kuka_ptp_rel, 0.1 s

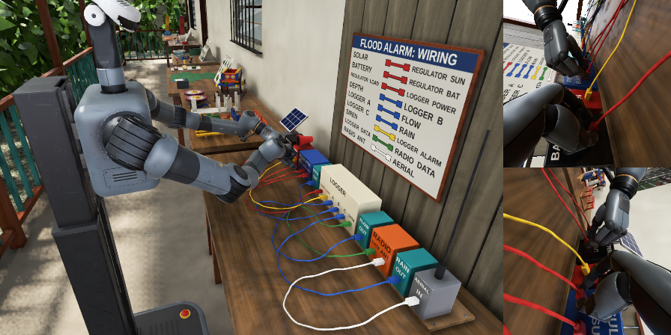R joints 54 1 -63 55 7 -28 3, 688 190 881, 66 -4 -75, 27 95 19, 2, tips 17 34 124, 25 60 125, 6 45 64, -14 43 56. L joints 32 51 -34 50 -48 48 44, 702 341 882, 68 -5 -73, -13 97 -19, 3, tips 17 -33 124, 25 -59 126, 6 -45 63, -14 -43 56. Torso joints 675. Base. Camera 118 -926 1499, 28 84 -45, 95 -32 -1

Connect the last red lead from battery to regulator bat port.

R: PTP_REL {A1 0.18, A2 -0.26, A3 0.09, A4 -0.65, A5 -0.03, A6 0.19, A7 0.09}
R: GRIP(0.0)
R: SET_thumb({thumb_x -1.1, thumb_y 2.0, thumb_z -0.6})
R: SET_index({index_x 0.0, index_y -2.0, index_z -1.0})
L: PTP_REL {A1 0.36, A2 -0.33, A3 -0.13, A4 -0.65, A5 0.04, A6 0.14, A7 -0.21}
L: GRIP(0.0)
L: SET_thumb({thumb_x 0.0, thumb_y -2.0, thumb_z -0.5})
L: SET_index({index_x 0.0, index_y 1.5, index_z -1.0})
